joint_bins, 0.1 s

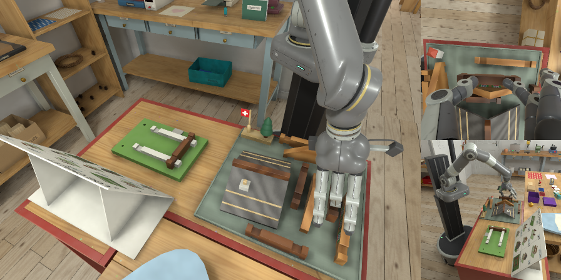R joints -17 42 42 100 -32 51 15, 402 471 115, -13 20 -97, 83 56 0, 52, tips 0 -39 175, 30 107 171, 0 36 178, -30 107 171. Torso joints 751. Camera 817 610 633, -32 -62 -71, -86 51 -5

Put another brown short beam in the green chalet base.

137 123 131 129 130 134 118 63 128 128 128 128 126 129 128 128 128 128 126 129 128
